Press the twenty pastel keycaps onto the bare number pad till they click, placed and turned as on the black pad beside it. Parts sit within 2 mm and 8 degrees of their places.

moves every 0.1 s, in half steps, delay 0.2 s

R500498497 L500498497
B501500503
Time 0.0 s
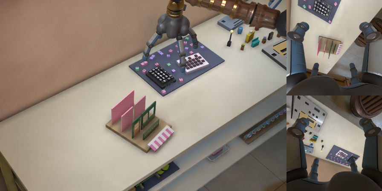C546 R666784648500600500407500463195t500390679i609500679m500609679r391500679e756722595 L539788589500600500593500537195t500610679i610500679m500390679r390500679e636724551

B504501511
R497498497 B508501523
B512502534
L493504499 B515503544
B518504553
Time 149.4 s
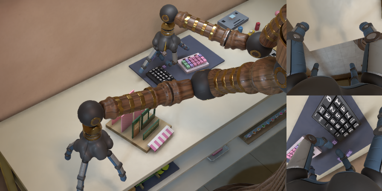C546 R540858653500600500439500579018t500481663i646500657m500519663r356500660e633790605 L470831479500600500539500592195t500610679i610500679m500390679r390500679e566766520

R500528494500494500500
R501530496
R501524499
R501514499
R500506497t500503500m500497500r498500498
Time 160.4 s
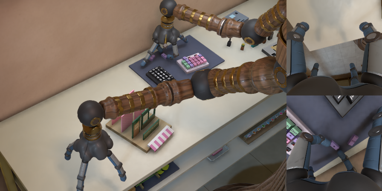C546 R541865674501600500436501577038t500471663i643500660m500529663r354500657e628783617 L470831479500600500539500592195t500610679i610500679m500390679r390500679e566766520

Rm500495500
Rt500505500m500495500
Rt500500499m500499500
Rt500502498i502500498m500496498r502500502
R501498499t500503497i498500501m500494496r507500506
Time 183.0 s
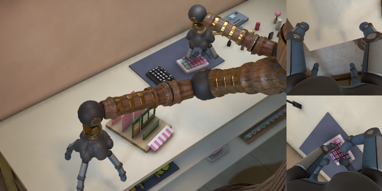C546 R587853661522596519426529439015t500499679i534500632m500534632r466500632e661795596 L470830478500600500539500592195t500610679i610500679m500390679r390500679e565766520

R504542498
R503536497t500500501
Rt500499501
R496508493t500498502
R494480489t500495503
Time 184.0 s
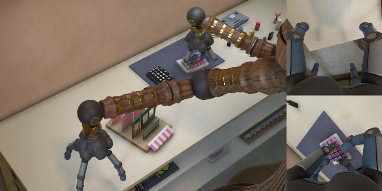C546 R584853657523596518426529439015t500500679i534500632m500534632r466500632e659796593 L470830479500600500539500592195t500610679i610500679m500390679r390500679e565767520

R503542500
R501536499t500499501
hold
R496508496e502500507
R494480497t500495503e502498515
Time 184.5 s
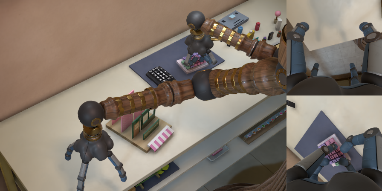C546 R585856657523595520426530440011t500503677i534500632m500534632r466500632e659796593 L470831478500600500539500592195t500610679i610500679m500390679r390500679e565766520

R492474512
R489480523t500499500
R493498516t500501499
R497512506
R500530500
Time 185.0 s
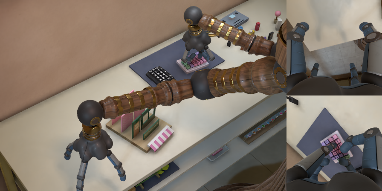C546 R582853660523596518426529439015t500499679i534500632m500534632r466500632e658794599 L470830479500600500539500592195t500610679i610500679m500390679r390500679e565767520

R501542501
R501536499
hold
R496508496
R493480496
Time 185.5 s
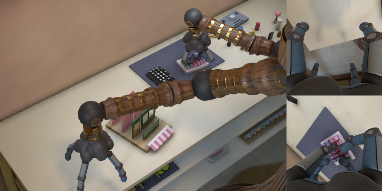C546 R582856661523595520426530440012t500503677i534500632m500534632r466500632e658794599 L470831478500600500539500592195t500610679i610500679m500390679r390500679e565766520

R492474512t500498502
R491480522t500499501
R492496514t500501500
R497512506t500501499
R501534501
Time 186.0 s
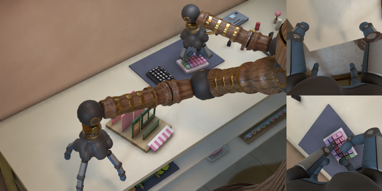C546 R579853665523596518426529439015t500499680i534500632m500534632r466500632e656792605 L470830479500600500539500592195t500610679i610500679m500390679r390500679e565767520

R501548501
R500542497
hold
Rt500495503
Rt500495503
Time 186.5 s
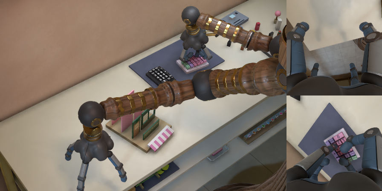C546 R580856665523595520426530440011t500503677i534500632m500534632r466500632e656792605 L470831478500600500539500592195t500610679i610500679m500390679r390500679e565766520

R498534496t500494503
R498508496t500494503
R494482495t500494503
R484474491
R480478484t500501500
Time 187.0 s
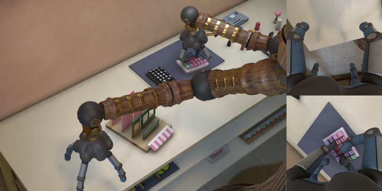C546 R578855665523596518427529439017t500498680i534500632m500534632r466500632e655792605 L470831479500600500539500592195t500610679i610500679m500390679r390500679e565767520

R484496482t500503499
R493512490
R498532496t500502499e497496506
R503542500
R503538500t500499500
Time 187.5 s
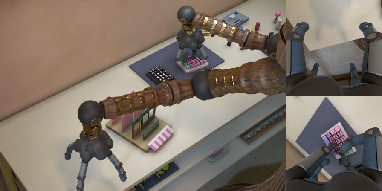C546 R575855663523596519426529439014t500501679i534500632m500534632r466500632e654792606 L470830478500600500539500592195t500610679i610500679m500390679r390500679e565766520

R500534497
R497508494t500496502
R497480492t500495502
R508474483
R517478473t500499500
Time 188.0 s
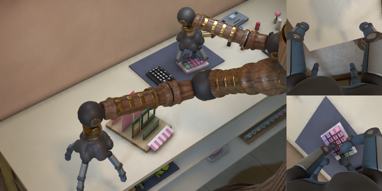C546 R574855662523596518427529439015t500499679i534500632m500534632r466500632e654792606 L470831479500600500539500592195t500610679i610500679m500390679r390500679e565767520

R515496473t500501500
R508514483
R505534494
R504544501
R501536499
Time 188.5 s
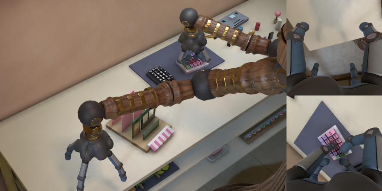C546 R577856658523596519426529439014t500501678i534500632m500534632r466500632e655794600 L470830478500600500539500592195t500610679i610500679m500390679r390500679e566766520

R500534497
R497508494t500495503
R497480492t500494503
R508474483t500496502e507502493
R517480473t500499500
